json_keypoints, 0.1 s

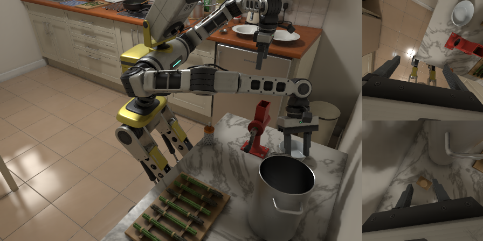R 647 -220 950, 23 -36 -91, -84 -54 0, 50. L 445 106 1104, 0 0 -100, 0 -100 0, 110. Base. Camera 586 -954 1539, -35 73 -58, 91 42 -1
{"right": {"points": [620.3, -177.6, 1058.5, 676.9, -201.5, 949.6, 617.7, -239.2, 949.7]}, "left": {"points": [444.6, 106.2, 1223.9, 444.6, 41.2, 1103.9, 444.6, 171.2, 1103.9]}, "base": [0.0, 0.0, 0.000]}

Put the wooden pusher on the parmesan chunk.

{"right": {"points": [621.9, -178.6, 1030.7, 678.5, -202.5, 921.8, 619.4, -240.2, 921.9]}, "left": {"points": [444.8, 106.1, 1223.8, 444.7, 41.1, 1103.8, 444.8, 171.1, 1103.8]}}
